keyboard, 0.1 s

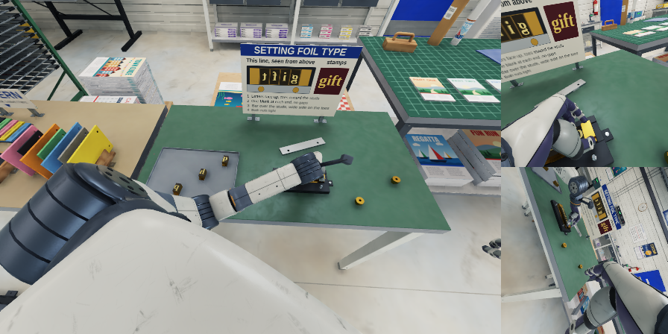R 524 440 57, 34 91 26, -41 -10 91, 96, tips 15 -12 123, 21 106 124, 4 106 125, -13 107 122, -28 104 102. L 257 604 413, 45 89 -3, -6 -1 -100, 16, tips 15 -25 124, 15 -68 125, 6 -45 63, -10 -43 56, -22 -41 51. Base. Head 37 54. Camera 649, 0 81 59, 100 0 0

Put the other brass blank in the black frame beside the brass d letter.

L> f2 x15
